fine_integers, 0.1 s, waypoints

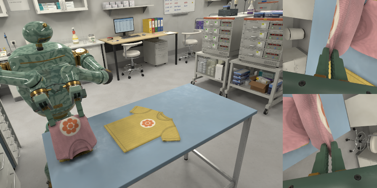R 679 -68 186, 66 8 -75, 75 -8 65, 8. L 683 52 185, 65 -8 -76, -76 2 -65, 6. Base. Camera 1441 -70 606, -78 45 -43, 53 85 -7
67912,-6777,18555,18881,17866,7896,773,68346,5179,18513,-17845,18794,-7455,601,0,0,0

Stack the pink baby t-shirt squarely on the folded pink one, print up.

65686,-6563,17555,18927,18060,7743,827,66120,5393,17513,-17957,18888,-7381,498,3,21,3
